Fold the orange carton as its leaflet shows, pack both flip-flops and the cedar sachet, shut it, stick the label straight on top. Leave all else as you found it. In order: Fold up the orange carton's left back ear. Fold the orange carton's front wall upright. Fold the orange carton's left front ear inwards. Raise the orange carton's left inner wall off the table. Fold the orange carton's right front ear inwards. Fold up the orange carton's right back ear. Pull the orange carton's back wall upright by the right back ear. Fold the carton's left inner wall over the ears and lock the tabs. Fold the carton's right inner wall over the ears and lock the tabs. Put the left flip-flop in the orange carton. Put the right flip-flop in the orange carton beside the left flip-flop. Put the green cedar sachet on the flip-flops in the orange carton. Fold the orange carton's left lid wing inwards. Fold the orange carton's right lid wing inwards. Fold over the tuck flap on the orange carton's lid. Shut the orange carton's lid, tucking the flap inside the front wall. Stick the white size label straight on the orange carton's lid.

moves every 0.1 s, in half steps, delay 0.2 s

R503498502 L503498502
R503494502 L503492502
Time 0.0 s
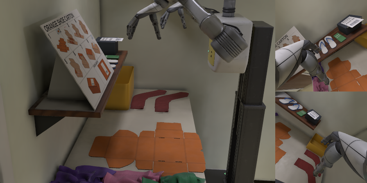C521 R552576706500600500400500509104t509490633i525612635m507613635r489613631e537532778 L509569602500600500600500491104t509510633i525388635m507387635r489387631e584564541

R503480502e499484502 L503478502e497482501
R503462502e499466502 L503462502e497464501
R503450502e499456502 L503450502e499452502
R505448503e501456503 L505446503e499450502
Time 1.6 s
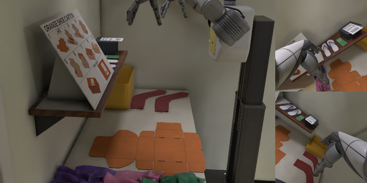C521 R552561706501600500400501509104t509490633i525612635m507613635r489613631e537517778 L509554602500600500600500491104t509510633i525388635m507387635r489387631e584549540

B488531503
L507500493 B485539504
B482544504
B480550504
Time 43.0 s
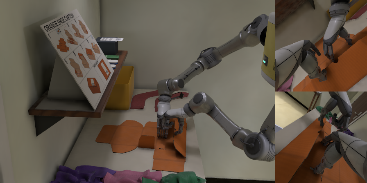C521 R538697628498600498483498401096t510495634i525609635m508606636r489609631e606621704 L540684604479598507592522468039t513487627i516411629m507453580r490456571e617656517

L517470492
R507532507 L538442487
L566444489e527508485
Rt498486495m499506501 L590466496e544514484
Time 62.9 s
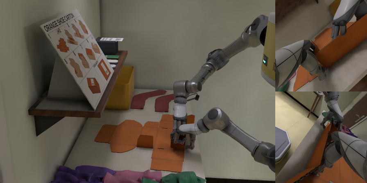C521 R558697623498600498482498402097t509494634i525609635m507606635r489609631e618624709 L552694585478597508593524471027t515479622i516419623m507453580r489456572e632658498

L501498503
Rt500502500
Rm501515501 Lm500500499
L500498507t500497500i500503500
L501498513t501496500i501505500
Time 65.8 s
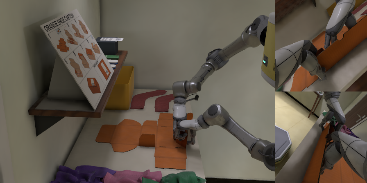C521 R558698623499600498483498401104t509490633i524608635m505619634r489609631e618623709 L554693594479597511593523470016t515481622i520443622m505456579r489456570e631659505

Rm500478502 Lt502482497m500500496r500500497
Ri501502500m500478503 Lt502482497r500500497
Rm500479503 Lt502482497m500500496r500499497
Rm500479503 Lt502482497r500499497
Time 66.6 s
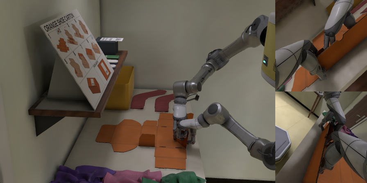C521 R558698623498600498483498401102t509492633i525610635m507611634r489609631e618624709 L555693594479597508593522471014t515481623i520447621m507455571r489455562e630659506

Rt503520503i500498500 Lt502483496m500499499r500498499
Rt503519503i500499500 Lt501483496m500498499
Rm500478502 Lt501484497m500499499
R507530507 L497494508t501492499i501504498r500501500
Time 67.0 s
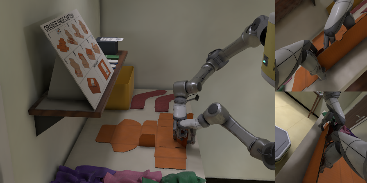C521 R558697623498600498483498401100t509493634i525608636m507610635r489609631e618624709 L555693594479597508593523471015t515481622i520447621m507453569r489454560e630659506

R507520507 L499492504500496500500t500501500i500500501m500501501
R507508507t503518503m500477502 L500490500498494499500i500499500
R508498510t502514502 L501490498t500501500
R506494523507496497500t501507501m500484501 L503492495498496499500t500501500i500499499
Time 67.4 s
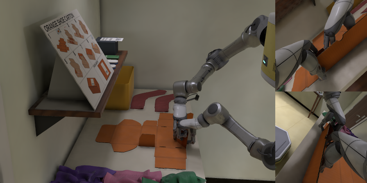C521 R558697623498600498483498401096t510496635i525609636m506609636r489609631e618624709 L554692594479597508593522472016t514481623i520447622m507452568r489454560e631660507

R503494538504490498500t499495499m500494500 L504492491498494499500t500501500i500498499
R503502536503488499500t498487498m500503500 L504492491t499505504i499494500m500500501r500500501
R502518518t498486497m500515499 Lt498508507i497484501m500502504r500501505
R501528503t499490498m500518499 L502500497t498509508i496476501m500500507r500503507
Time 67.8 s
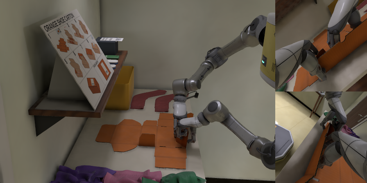C521 R559696629500600501488501401076t511506636i525609636m506589637r489609631e618619713 L554691594480598506595521475020t514484623i520443622m507453569r489454560e631660508

R502536501m500518500 Lt499505504i496473499r500502507
R502538501m499520500 Lt500500501i497479498m500499506r500501506
Rt500498500m499523501 Lt500498498i498487498
Rm499526501 Lt501497498i500502501m500500503
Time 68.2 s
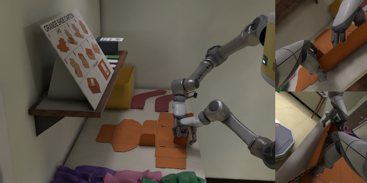C521 R559698630499600499490499401089t509495634i525609636m507592633r489609631e618619713 L555690593480598506595521475040t512493631i517420623m507454576r489457567e632660508

Rt500498499m499524500 Lt501495497i501509502r500500501
Ri499499500m499522500 Lt501495497i501510502
Rt500497498m499521500 Li501508501
Rt500498499m500515500 Lt501497498i501505501
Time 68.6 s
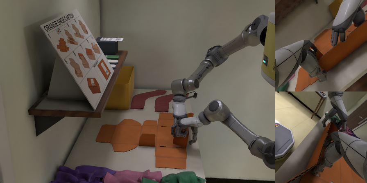C521 R559698630499600499489499401095t509495634i526609636m506604633r489609631e618619712 L555690593480598506595521475040t513489629i516413622m507453580r489457571e631660508

Rt500498500i498499500m501499502 L501498498t501497497i501504500
Rm501487502
Rm501485502 Lt501497497
Rm500486501 Li499499500
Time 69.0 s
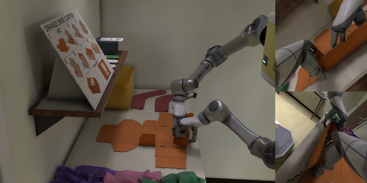C521 R559698629499600498490498401104t509493633i525609635m506623634r489609631e617619712 L555690593480598506595521475030t514483625i517421624m507453580r489457571e632660508

Rm500487501 L498500499t500499501i499500500
Rm500487502 Lt500495501i501506498m500500499r500500499
Rt500501500m500487502 L498500506t500490500i502512497m500500497r500500497
Rm500487502 L501500513t501485498i503515495m500500496
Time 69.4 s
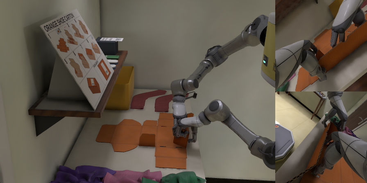C521 R559698629499600498490498401102t509492633i525607636m506614634r489609631e617619712 L555690593480598506595521475029t514482623i517421624m507453580r489457571e632660508

R502534504509502497500t500502501i498502499m500487502 L500500514t500487498r500500497e492500512
Rm500486502 L499500512t501487495i501508498m500500497r500500497e492498509
Rt500503502i498503499m500486503 L497500512t502483494i501508499m500500497r500500497
Rt501504501i498505499m500486503 L498500513500498500500t502483495m500500497r500500497
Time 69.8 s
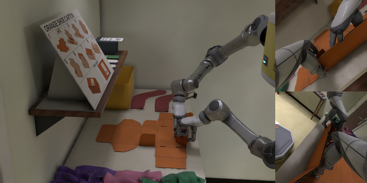C521 R559698629499600497490497401102t509491633i525606636m506613634r489609631e617619712 L556690594480598506595521475016t515476624i520435619m507453577r489457568e631660509

R503534509t501505501m500486503 L499498516t501483496i500505500m500500497r500499497
Rt501506502i500502500m500486504 L499498516t501483496i500503500m500500497r500499497
Rt501505501i501501500 L496498517t501484496m500500497r500499497
Ri501500500m499485504 Lt501485496m500500497r500499498
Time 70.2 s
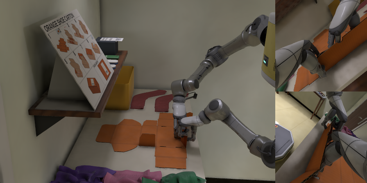C521 R559698628499600498489497401104t509490633i523610635m507611633r489609631e617619712 L556690596480598506595520476011t516474622i520443618m507451574r489456564e631660511

Rt501507500i501498500m499484504 Lt501485496m500500497
Rt501509501i501498501 Lt501485496m500500497r500498499
R499502502500500500500m499483504 L499502502500500500500t501485496
Rt501509501m499482504 Lt501485496
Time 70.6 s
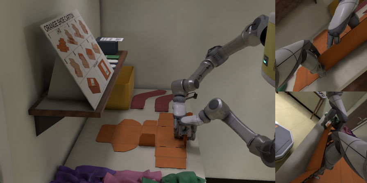C521 R558698628498600497489497401104t509490632i524610635m507611634r489609631e618619712 L556690597481598505595520476010t516473622i520444618m507450571r489455561e631660512

Rt501508501m500487502 Lt501483496i500504500m500501498
R502506497t501508502m499494501 Lt501484496
Rm499496501 Lt501484496
R503512499504500498500m500499500 L500498500t501485495i500502499
